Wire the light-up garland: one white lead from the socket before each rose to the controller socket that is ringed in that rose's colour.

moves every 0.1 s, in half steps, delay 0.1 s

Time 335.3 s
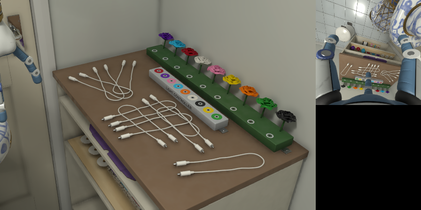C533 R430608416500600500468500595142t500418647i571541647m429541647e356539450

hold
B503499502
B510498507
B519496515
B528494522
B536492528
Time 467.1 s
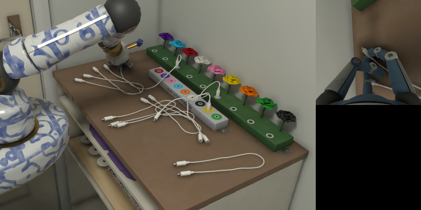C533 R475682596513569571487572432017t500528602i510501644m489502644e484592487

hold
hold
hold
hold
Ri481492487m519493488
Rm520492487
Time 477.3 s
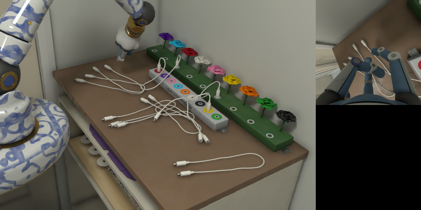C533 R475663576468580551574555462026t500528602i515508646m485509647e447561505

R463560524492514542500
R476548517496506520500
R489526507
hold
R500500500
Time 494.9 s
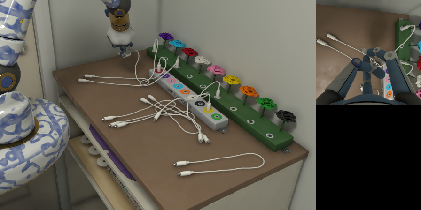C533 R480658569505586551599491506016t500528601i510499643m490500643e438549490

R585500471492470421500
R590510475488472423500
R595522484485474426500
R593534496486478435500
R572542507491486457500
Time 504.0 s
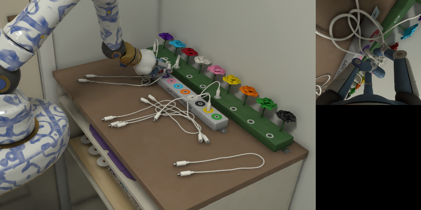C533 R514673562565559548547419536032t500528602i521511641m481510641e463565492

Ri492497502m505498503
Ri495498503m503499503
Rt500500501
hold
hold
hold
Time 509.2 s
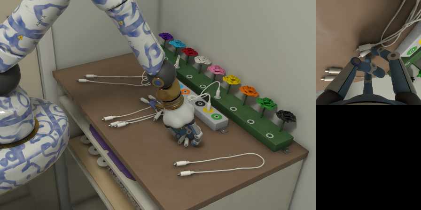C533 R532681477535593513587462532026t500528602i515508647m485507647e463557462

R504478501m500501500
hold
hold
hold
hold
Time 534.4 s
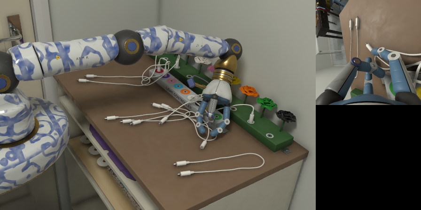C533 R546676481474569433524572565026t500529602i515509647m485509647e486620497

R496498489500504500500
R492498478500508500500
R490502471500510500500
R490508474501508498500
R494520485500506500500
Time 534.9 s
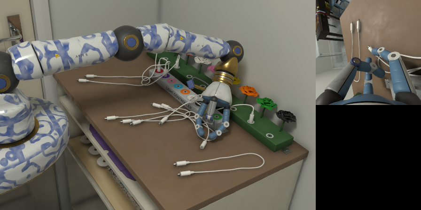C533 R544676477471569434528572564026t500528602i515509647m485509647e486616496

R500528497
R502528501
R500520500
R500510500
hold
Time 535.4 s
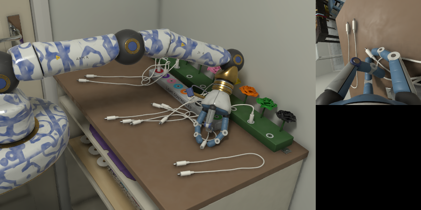C533 R544682476469569435529572563025t500529602i515508646m485508646e487619495

Ri501503501m499503501
Ri502505502m499505502
Ri490498499m510498499
Ri481492490m519492490
Ri483493490m517493490
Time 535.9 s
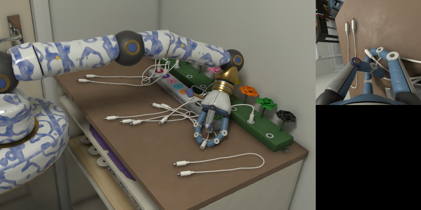C533 R544682476469569435529572563020t500529602i512505646m488505646e487619495

Ri486497491m514497491
Ri487500493m513500493
Ri489501495m512501495
hold
hold
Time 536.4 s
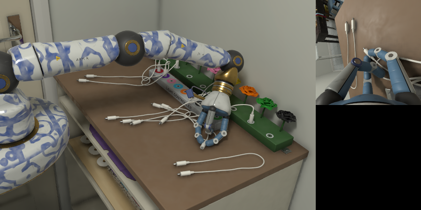C533 R544682476469569435529572563017t500529602i510502644m490502644e487619495

hold
hold
hold
Ri488497495m512497495
Rt500500499i480493486m520493486
hold
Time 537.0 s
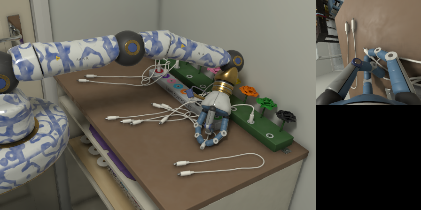C533 R544682476469569435529572563016t500528602i510502644m490502644e487619495

Ri480495487m519495487
Ri481498488m519498488
Rt500500501m519499489
hold
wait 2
R500474500503500497500
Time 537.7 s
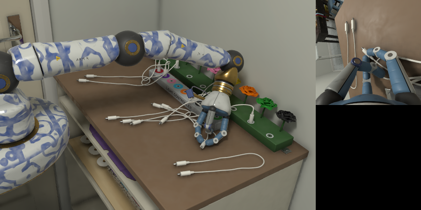C533 R544683476469569435529572563016t500529602i510498642m490498643e487619495

R500444503508500491500
R498416512522504476500
R498406519539506462500e438320509
R495418522551508453500
R495438525557510451500
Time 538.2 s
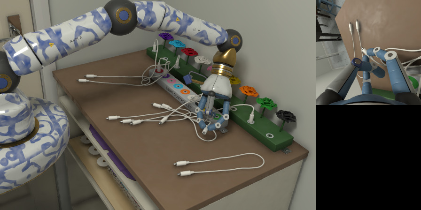C533 R544668478480582447541556572016t500529602i510498642m490498643e480593498

R495458525560512451500
R495470525562512452500
R497480526562512455500
R500486526564512456500
R504494527561510459500
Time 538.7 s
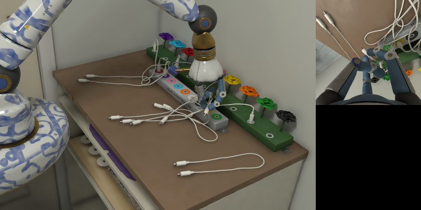C533 R544658487519598496561491579016t500529602i510498642m490498643e460559485

R507498526559508463500
R510504523547506471500
R513510516534504481500e516504423
R513514516526502487500
R515518517523502488500
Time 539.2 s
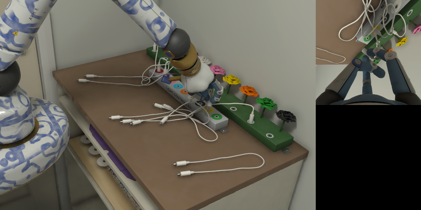C533 R547657493546583532557445561016t500529602i510498642m490498643e457552462

R513520513522502489500
R504534514518500494500e546572352
R513520516519500492500e543604326
R531506515519502487500e538610358
R536510513514502489500e534592417
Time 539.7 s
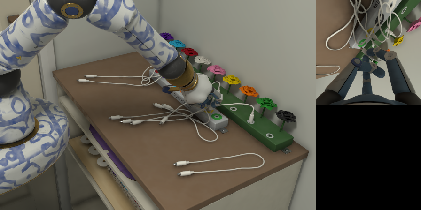C533 R549664498553572545553430549016t500529602i510498642m490498643e466566432

R520514514e523556462
hold
hold
hold
hold
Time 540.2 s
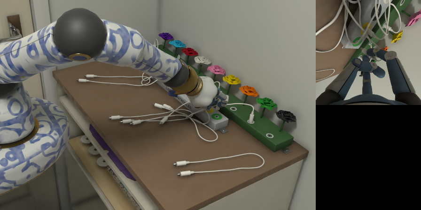C533 R554665500557566549549425544016t500529602i510498642m490498643e470578422

hold
hold
hold
R497504497509500492500
R495504496519500482500
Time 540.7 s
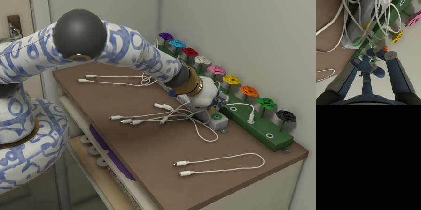C533 R554665501557565549549424544016t500529602i510498642m490498643e470579422

R498500493523500478500
R500502497519500480500
R499502502511500486500
hold
hold
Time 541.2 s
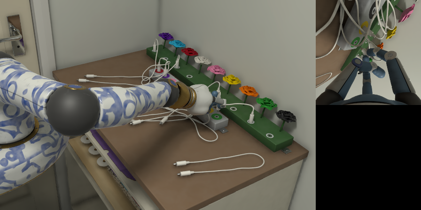C533 R553666500566549557537413532016t500529602i510498642m490498643e468607402

hold
hold
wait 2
R500506500
R500512500
R499516502500500503500
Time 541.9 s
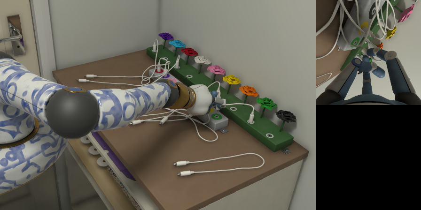C533 R553666500566548558536412532016t500528602i510498642m490498643e468609401

R499518502
R499518502
R500516500
R500512500
R500510500
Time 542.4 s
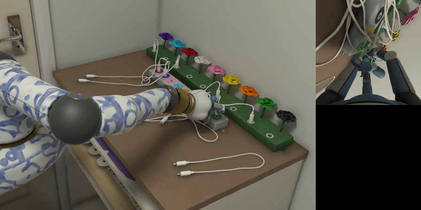C533 R553671500565549558537413532016t500529602i510498642m490498643e469612401

R498510499
R498512499
R498512499
R500512497500500500500
hold
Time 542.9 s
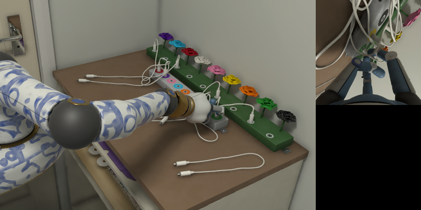C533 R553672500566549558537413531016t500528602i510500643m491500643e469614401

R500508500
hold
hold
hold
Ri498501497m501501497
Ri509505499m491505499
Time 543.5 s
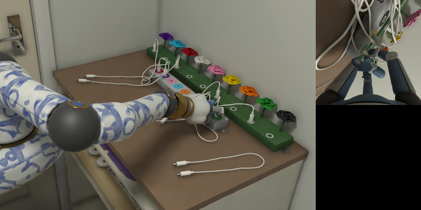C533 R552673500566548558537412531016t500529602i510502643m491502643e468615400

Ri509505498
Ri510504498m490505498
R500500500i504503502m496503502
Rt500500499i498501504m501502504
Ri494500503m505499503
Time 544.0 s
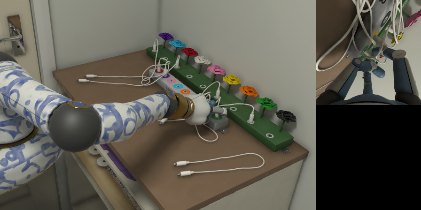C533 R553674500566549558537413531031t500528602i520508641m481508641e469616400

Ri496500503m504499503
Ri498500502
Rt500500501
Ri499500501
hold
R500498500499500502500
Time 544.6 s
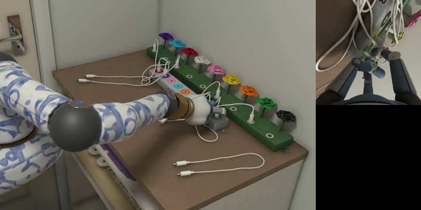C533 R553674500566549558537413531026t500529602i516508646m485508647e469616400

R500488500495500506500
R500476500488500511500m500501500e509410530
R499474502487500513500
R499480502490500510500
R500488500
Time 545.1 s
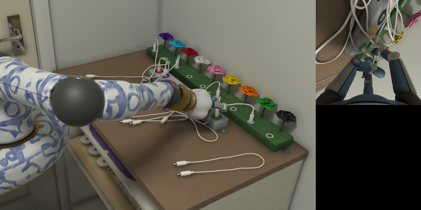C533 R552671500562556555543417537026t500529602i515508647m485509647e470601406

hold
hold
hold
R498500499
R497500497
R497500497500502500500
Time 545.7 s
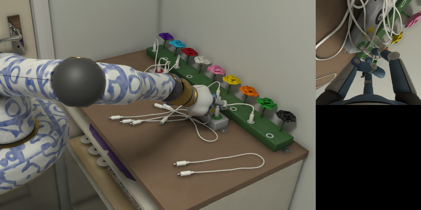C533 R552669500561559553544419539026t500529602i515508647m485509647e470596408

hold
hold
R500500500
Ri490495499m508495500
Ri481489488m519489488
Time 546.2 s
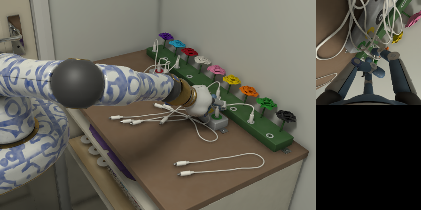C533 R552669500562559553545419538026t500528602i515508647m485509647e470596408

Ri481489488m519489488
Ri483490487m518490486
Ri481492486m519493486
Ri481494486m521495486
hold
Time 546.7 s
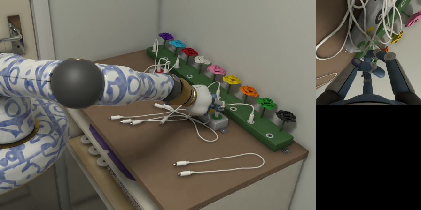C533 R552669500562558553544419538013t500529602i507501643m492501643e470596408

Rt500500499
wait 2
R500506500
R502512501
R503516503
R504518501
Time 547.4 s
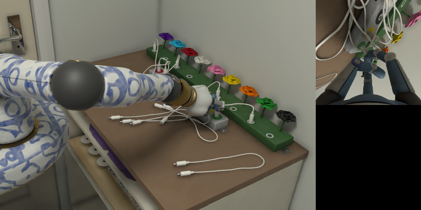C533 R552669500562558553544419538013t500529601i507502643m493503643e470597408

R503518500t500500501
R500518500499500502500
R500520500t500500499
R500522500
hold
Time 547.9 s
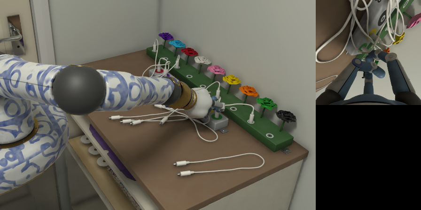C533 R552671500562558553544418538015t500529601i507506643m493506643e471599407

hold
hold
Rt500500502i496498496m504498496
Ri509505499m491505499
Ri510505499m490505499
R503508503i511503498m490503498
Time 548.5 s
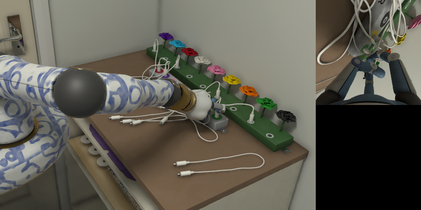C533 R552673500562558553544419538022t500529602i510510642m490510642e471601407

Ri509503500m491503500
Rt500500499i502499503m498499503
Rt500500498i496497503m503497503
Ri495496503m505496503
Rt500499500i497497502m503497502
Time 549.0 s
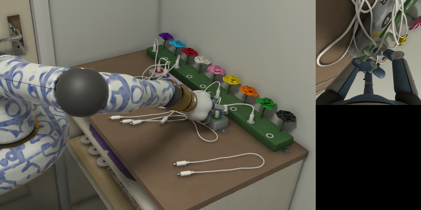C533 R552674500561559553545419538032t500528602i518511644m482512644e472601408

Rt500500501
hold
Rt500500501
R498498499i499500500
R495492496
R491484492
R487476487
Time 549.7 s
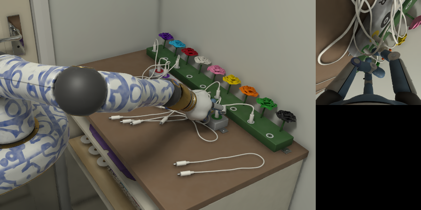C533 R552673500561559553545419538026t500528602i515509646m485509646e471600407

R484470485499500502500
R482462478497500507500e473426511
R480462474496500515500e469388542
R484474472492500522500e472354595
R490488471489502527500e476342660
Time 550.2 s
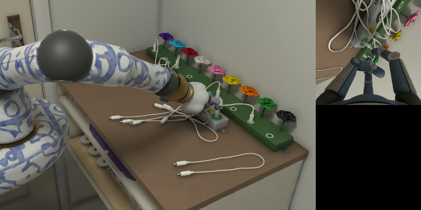C533 R547665494557564551550423540026t500528602i515509646m485509646e465584410

R498480470490504525500e474362690
R498470468490504525500
R497470462489506530500
R496484448479508545500
R497492433471510559500
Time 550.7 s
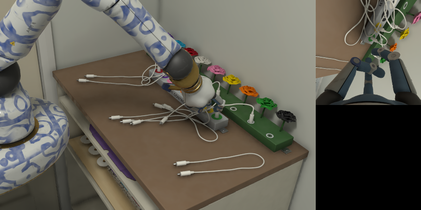C533 R545660485541580543569442543026t500528602i515509646m485509646e459556448

R499498425466514565500
R499504422463516565500
R499510425460516565500
R498516426458514564500
R498526426458514561500
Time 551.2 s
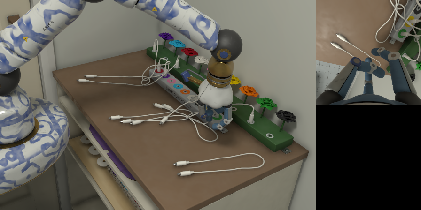C533 R543659465492599515591501542026t500528602i515509646m485509646e471565464

R492538427458514558500
R484558431459512554500
R478572438463510545500
R477568458476506530500
R479554478489502514500
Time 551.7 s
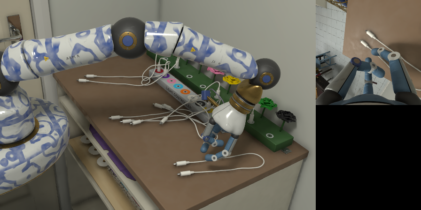C533 R539669449452587489583550525026t500528603i515509646m485509646e490598464

R486530491
R494512498499500502500
R500502500
hold
R498500499
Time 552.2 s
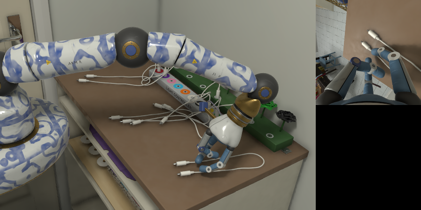C533 R536676446446583486580556521026t500528602i515509646m485509646e492604464

R487500497500502500500
R474498494
R464498491500502500500
R466504491500502500500
R479520494500502500500
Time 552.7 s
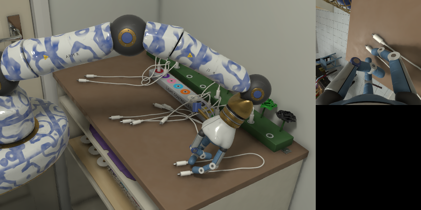C533 R531676444446583487580556520026t500528602i515509646m485509646e490597465

R494530498
R500530500
R503522500
R500512500
Ri501502502m500502502
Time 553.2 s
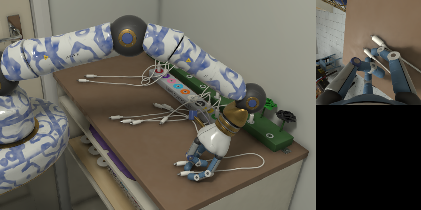C533 R529682444445583487580556519024t500528602i514507645m485507645e490597465

Ri501505503m500505503
Ri502508504m499507504
Ri503510504m498510504
Ri504512504m497512504
Ri505514503m496514503
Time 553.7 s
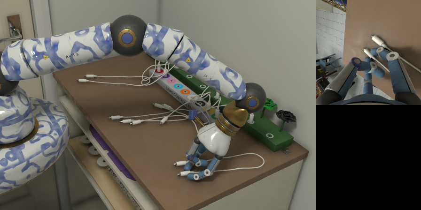C533 R529682444446583487581556519023t500528602i514507647m486507647e490597465

Ri492501499m510500498
Ri479491488m521491488
Ri480491488m519491488
Ri484496491m516496491
Ri485500493m515500493
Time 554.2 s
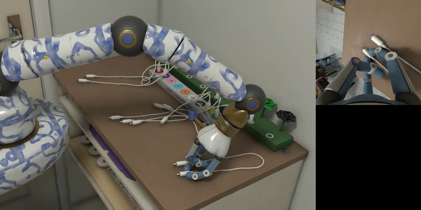C533 R529683444445583487580556520017t500528602i511502645m490502645e490597465

hold
hold
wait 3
Ri487496494m512496494
Ri481493487m518493488
hold
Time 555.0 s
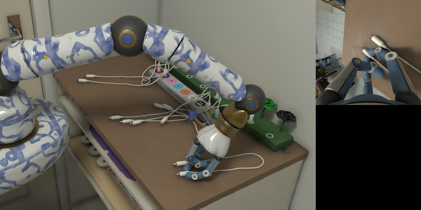C533 R529683444445583487580556519017t500528602i511502645m490503645e490597465

Ri482496488
Ri483499491m518498490
hold
Rt500500499
hold
hold
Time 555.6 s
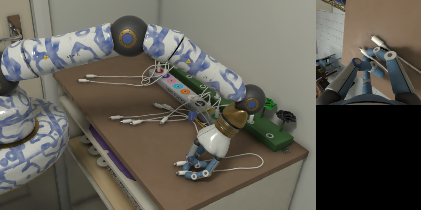C533 R529683444445583487580556519017t500528602i510498643m489499644e490597465

R503476503501500496500
R509448505503500493500
R523426513512498479500
R541418523522496464500
R554424531529494451500
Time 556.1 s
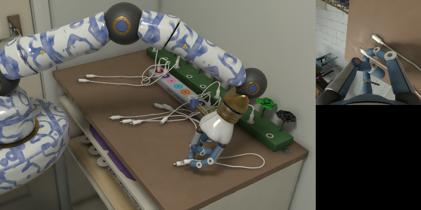C533 R533672446455589491586546523017t500528601i510498643m489499644e487589465

R562438538533492444500
R567456541533490437500
R568468543533490434500
R570476541533490434500
R571482542530490434500
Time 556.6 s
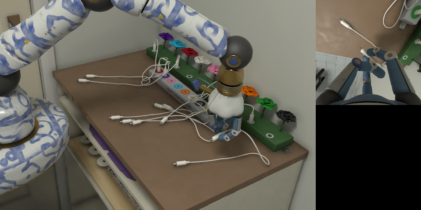C533 R552659457506598516593488535017t500528602i510498643m489499644e474568460

R573488544529492433500
R576496546530492431500
R580504547528492430500
R583514547526494433500
R579526546521498442500
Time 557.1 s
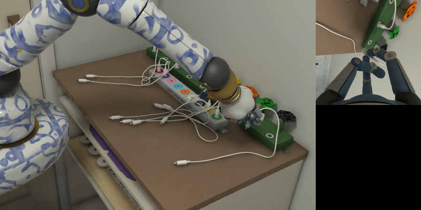C533 R573657469556572540565431532016t500528601i509499643m490499643e469565445

R575532540516500451500
R564528529512502466500
R549526516508502481500
R527522511505500491500
R511514506
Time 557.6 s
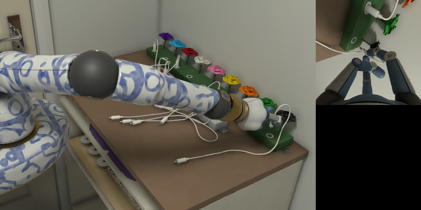C533 R589664478574549546542413526016t500528602i509499643m490499643e477596416

hold
R500500500501500498500
R500500500
hold
hold
